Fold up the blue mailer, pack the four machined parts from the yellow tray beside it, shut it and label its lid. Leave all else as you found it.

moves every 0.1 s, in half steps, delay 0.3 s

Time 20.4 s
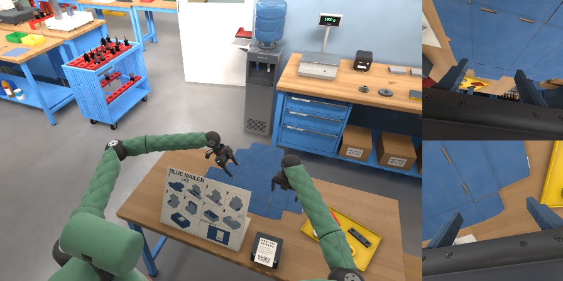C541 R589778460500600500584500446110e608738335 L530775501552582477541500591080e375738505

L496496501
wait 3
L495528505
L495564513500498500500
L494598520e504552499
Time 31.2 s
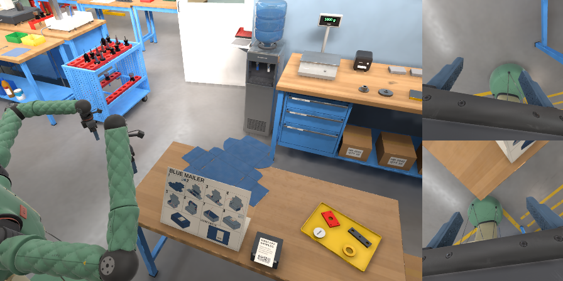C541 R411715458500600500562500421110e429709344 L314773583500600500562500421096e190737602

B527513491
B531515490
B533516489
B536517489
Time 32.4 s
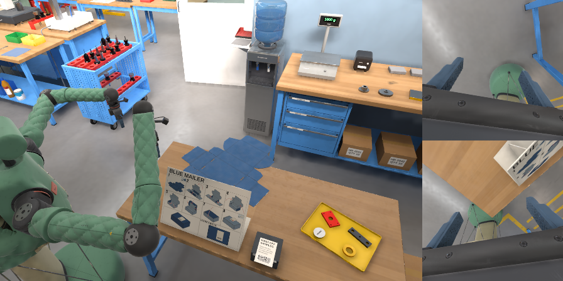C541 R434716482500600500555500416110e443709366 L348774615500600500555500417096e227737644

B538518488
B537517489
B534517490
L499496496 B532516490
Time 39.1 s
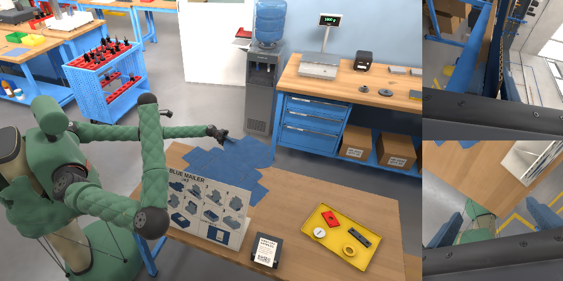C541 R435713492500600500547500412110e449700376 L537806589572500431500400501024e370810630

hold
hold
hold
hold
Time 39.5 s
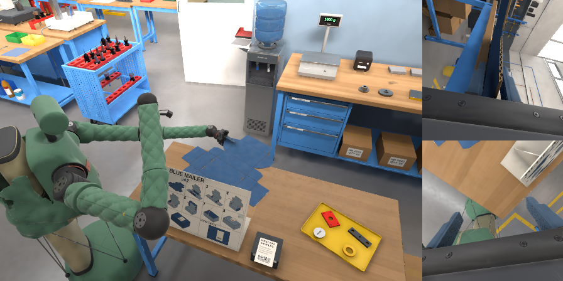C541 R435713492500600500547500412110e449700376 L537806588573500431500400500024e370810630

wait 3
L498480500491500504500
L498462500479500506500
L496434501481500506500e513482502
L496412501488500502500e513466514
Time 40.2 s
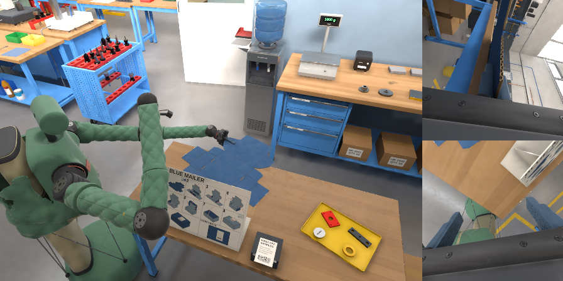C541 R435713492500600500547500412110e449700375 L537806588573500432500400500003e370810630

L496394503494500501500e516454519
L498388500e520448518
L498388498e520444518
L496392501e519446514
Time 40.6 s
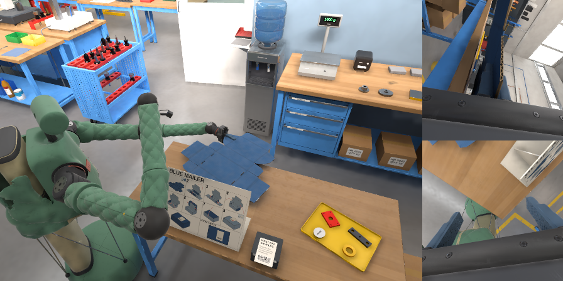C541 R436713492500600500547500412110e449700376 L537794588573496432504401511003e370806633

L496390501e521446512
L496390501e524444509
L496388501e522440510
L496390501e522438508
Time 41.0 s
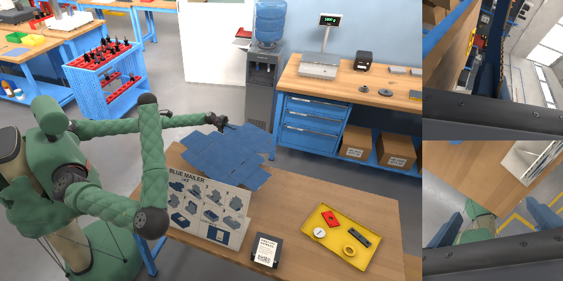C541 R436713492500600500547500412110e449700375 L537772588573495432505401512003e372794639

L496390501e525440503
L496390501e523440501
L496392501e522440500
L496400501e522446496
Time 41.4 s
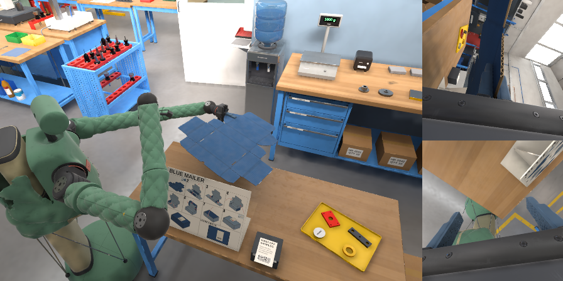C541 R436713492500600500547500412110e449700375 L537750588573495432505401512003e374780644

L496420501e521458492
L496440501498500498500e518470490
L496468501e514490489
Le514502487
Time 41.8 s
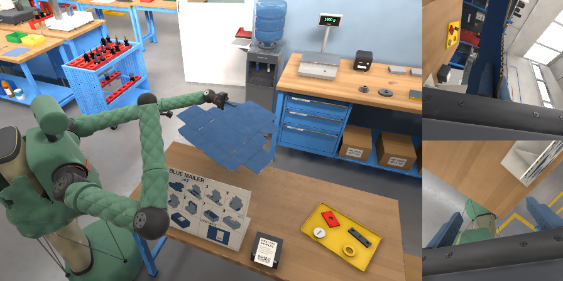C541 R435713492500600500547500412110e449700375 L537729588573495432505401512003e377767647

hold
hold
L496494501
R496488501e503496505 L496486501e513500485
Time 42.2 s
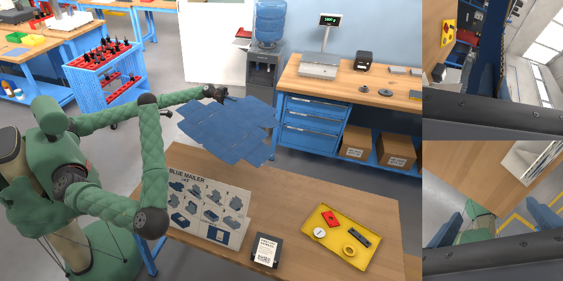C541 R435713492500600500547500412110e449700375 L537722588573495432504401512003e378762647

R496476501e503482505 L496474501e513488485
R496460501e505468505 L496458501e513472485
R496448501e506460507 L496446501e513460485
R496438501e506456509 L496438501e513454485
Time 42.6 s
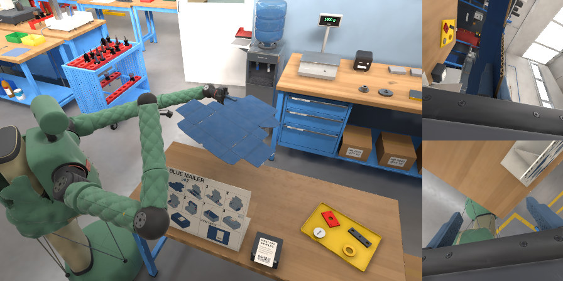C541 R436713492500600500547500412110e449700375 L537721588573495432504401512003e378761647

R496442501e506456507 L496440501e513456485
R496448501e506458507 L496446501e513460485
R496452501e505460505 L496452501e513464485
R496450503e506458507 L496450501e513462485
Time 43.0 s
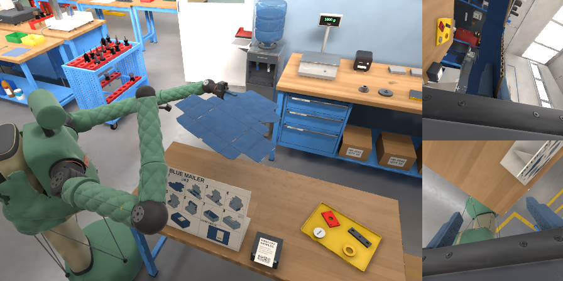C541 R436703492500600500547500411110e449691376 L537711588573495432504401512003e378752647

R496452503e506460507 L496450501e513462485
R496454501e505464505 L496452501e513466485
R496456501e505466505 L496454501e513468485
R496466501e505470503 L496464501e513474485
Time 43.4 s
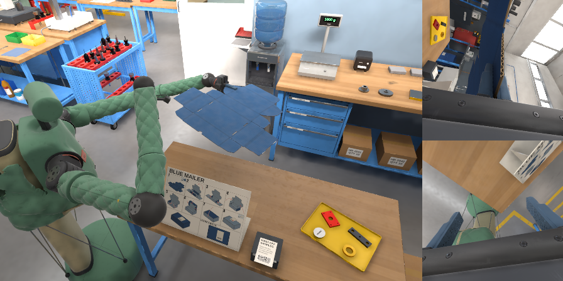C541 R436693492500600500547500411110e449680376 L537701588573495432504401512003e378742647

R496478501e507478503 L496478501e511484485
R496492501 Le509500486
hold
hold
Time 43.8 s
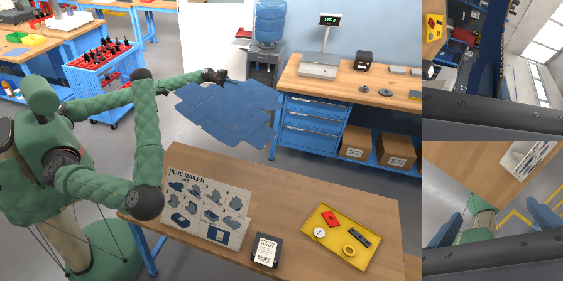C541 R436684492500600500547500412110e449672375 L537693588573495432504401512003e378733647

hold
hold
B500501499
B499505496
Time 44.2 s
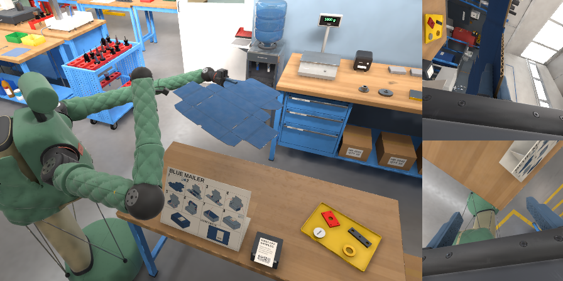C541 R436684492500600500547500412110e449671375 L537693588573495432504401512003e377732647

B498510491
B497514486
B496519481
B494524477
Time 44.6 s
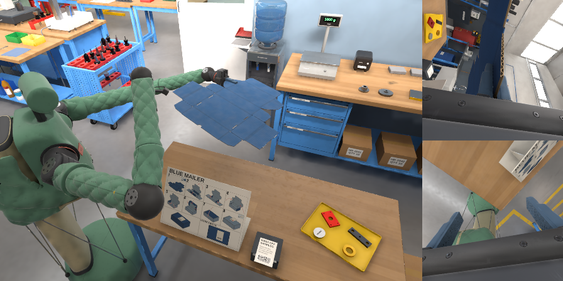C541 R435684492500600500546500411110e448671375 L537692587573495431504401512003e377732648

B493528472
B493533468
B492538463
B491542459
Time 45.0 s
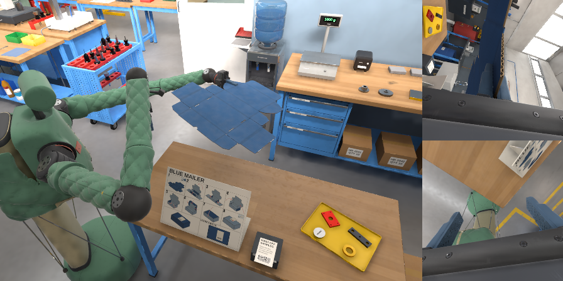C541 R430684491500600500541500409110e436670374 L537692581569495428505401512003e380732650

B490546455
B490550452
L496494503 B489554448
B488558444
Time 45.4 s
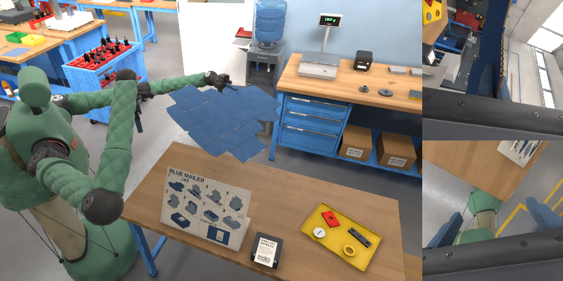C541 R420684489500600500532500405110e414670372 L535692567561495421506401511003e387732652

B488560442
B488563439
B488566436
B487568434
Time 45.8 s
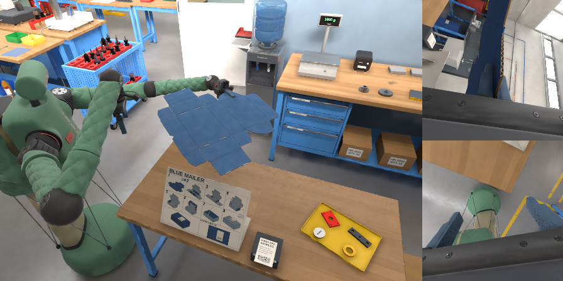C541 R404684489500600500517500401110e381670374 L530692549548495413508401510003e396732654

B486571431
B486573429
B487574429
B487574429
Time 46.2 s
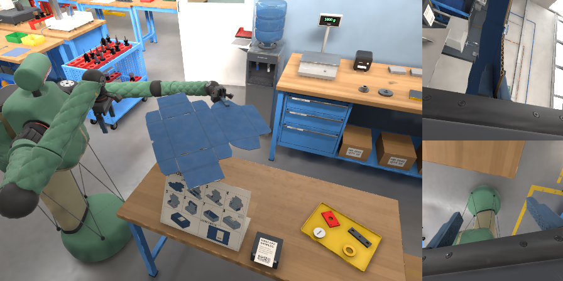C541 R386684491500600500499500400110e342671382 L521692527532495405510401509003e408732655

B486575427
B486577426
B486576426
B486578424
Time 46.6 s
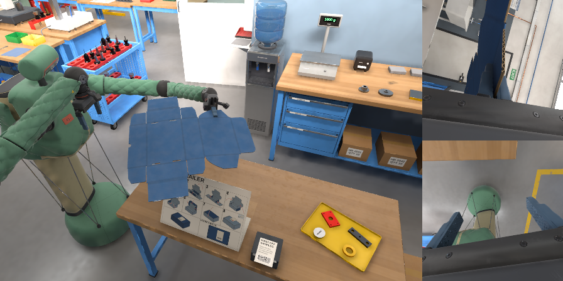C541 R365684499500600500478500402110e300671401 L505692506511495401511401507003e422732654

B486576427
B486575428
B486575427
B487574428
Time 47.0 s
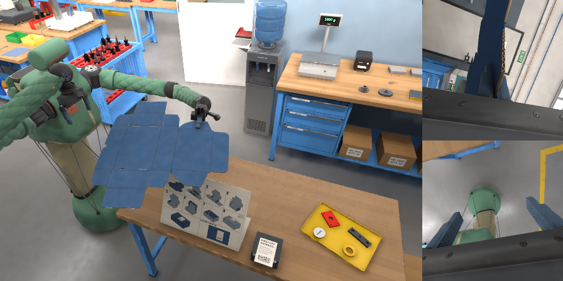C541 R346684510500600500457500410110e261671429 L483692486489495401512401504003e435732649

B487573430
B487569433
B487568434
B487566436
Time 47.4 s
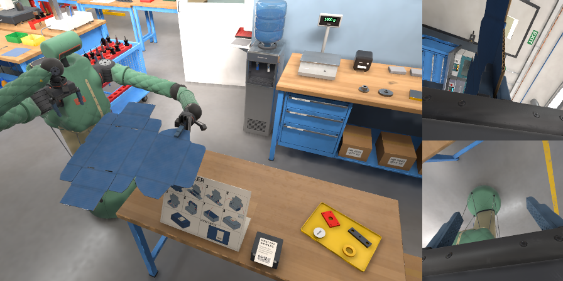C541 R330684524500600500439500421110e230671463 L460692473469495405513401501003e447732642

B488564439
B489559443
B489557445
B489552450
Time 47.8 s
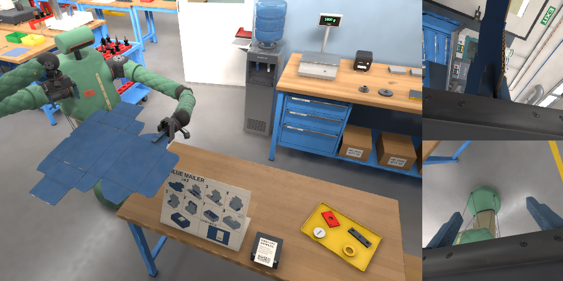C541 R319684541500600500425500434110e209671500 L437692465451495413513401499003e456732634

B490548453
B491544457
B492540461
B492536465
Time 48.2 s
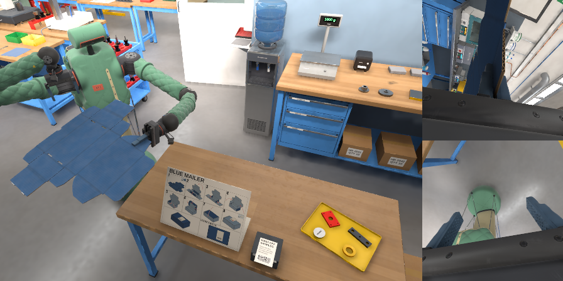C541 R313684556500600500416500446110e197671533 L417692463438495422513401497003e462732626

B493532469
B494527474
B495522478
B496518483
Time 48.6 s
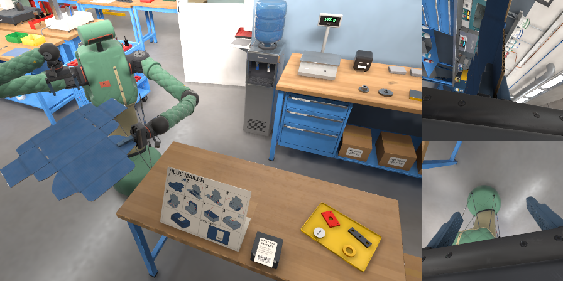C541 R309684567500600500410500457110e191671558 L401692462429495430512401495003e466732620

B497512488
B498508492
hold
hold
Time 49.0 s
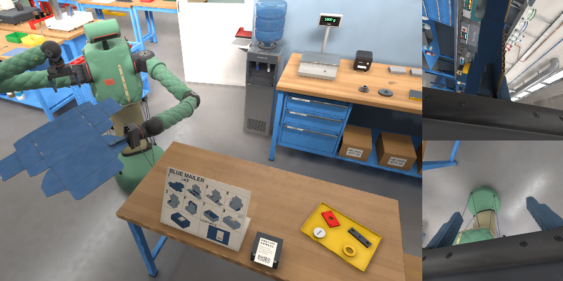C541 R308684574500600500407500463110e190671573 L393692463425495434512401494003e468732616

hold
hold
hold
L522496520
